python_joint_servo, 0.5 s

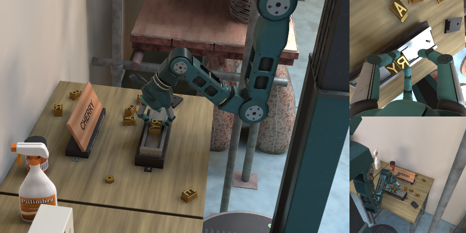R joints -8 -4 133 -2 -95 151, 375 -12 827, 0 -34 -94, -87 -47 17, 46, tips 0 -29 154, 30 17 153, -26 15 154. Torso joints 626. Camera 227 1406 1791, 5 -83 -56, -99 -11 6
arm.servo_j([-0.145, -0.072, 2.326, -0.043, -1.659, 2.638])
arm.gripper.move(0.046)
arm.move_thumb(0.000, -0.029, 0.154)
arm.move_index(0.030, 0.017, 0.153)
arm.move_middle(-0.026, 0.015, 0.154)
torso.move(0.626)

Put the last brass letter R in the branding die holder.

arm.servo_j([0.027, 0.051, 2.458, 0.165, -1.742, 2.627])
arm.gripper.move(0.057)
arm.move_thumb(0.000, -0.035, 0.153)
arm.move_index(0.034, 0.020, 0.153)
arm.move_middle(-0.030, 0.017, 0.153)
